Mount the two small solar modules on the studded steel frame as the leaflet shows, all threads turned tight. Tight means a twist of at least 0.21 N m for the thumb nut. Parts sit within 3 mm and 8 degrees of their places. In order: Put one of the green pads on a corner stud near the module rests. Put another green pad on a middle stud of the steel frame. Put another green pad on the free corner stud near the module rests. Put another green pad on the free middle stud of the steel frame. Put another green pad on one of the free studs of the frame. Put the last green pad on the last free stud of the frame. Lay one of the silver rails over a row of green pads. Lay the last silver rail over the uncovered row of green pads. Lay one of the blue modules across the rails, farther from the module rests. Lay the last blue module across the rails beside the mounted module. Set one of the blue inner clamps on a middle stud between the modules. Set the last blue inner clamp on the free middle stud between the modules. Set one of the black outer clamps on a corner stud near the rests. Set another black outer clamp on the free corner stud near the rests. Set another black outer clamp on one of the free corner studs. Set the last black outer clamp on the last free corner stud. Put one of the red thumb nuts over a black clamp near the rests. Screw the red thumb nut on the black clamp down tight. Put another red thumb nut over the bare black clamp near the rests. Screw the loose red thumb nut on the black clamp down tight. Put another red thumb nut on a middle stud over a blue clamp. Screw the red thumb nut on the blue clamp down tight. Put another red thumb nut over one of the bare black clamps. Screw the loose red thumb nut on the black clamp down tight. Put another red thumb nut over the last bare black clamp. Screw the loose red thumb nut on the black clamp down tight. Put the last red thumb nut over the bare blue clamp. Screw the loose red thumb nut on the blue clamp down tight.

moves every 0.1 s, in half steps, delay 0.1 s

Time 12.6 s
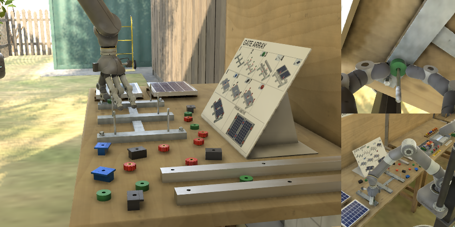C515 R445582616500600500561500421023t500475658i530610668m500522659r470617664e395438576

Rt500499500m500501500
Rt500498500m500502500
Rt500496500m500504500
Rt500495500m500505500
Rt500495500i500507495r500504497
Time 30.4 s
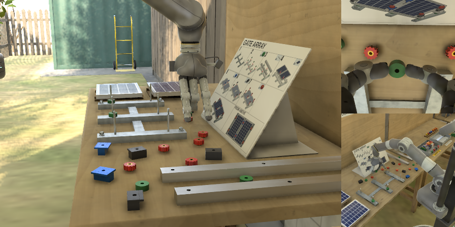C515 R514572553501600500513500401024t500474658i530612667m500521660r470611668e427456548

R450454609
R448462613
R445474617
R445484619
R447494617
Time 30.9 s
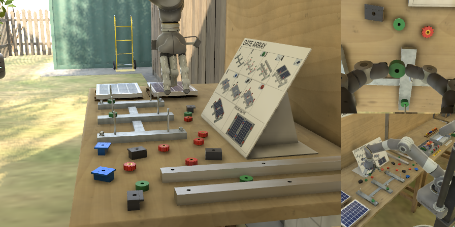C515 R500560584501600500513500401024t500474658i530611667m500521660r470611668e414446563

R447498617
R448504613
R451508603
R466506577
R479504546
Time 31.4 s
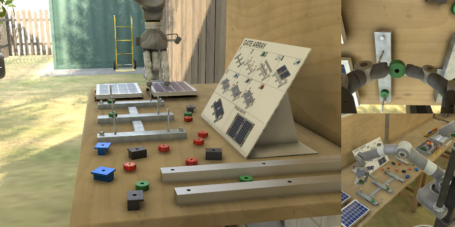C515 R486560615500600499513499401024t500474658i530611667m500521660r470611668e405448577

R490504519
R497500506
R502498500502500500500
hold
R500502498
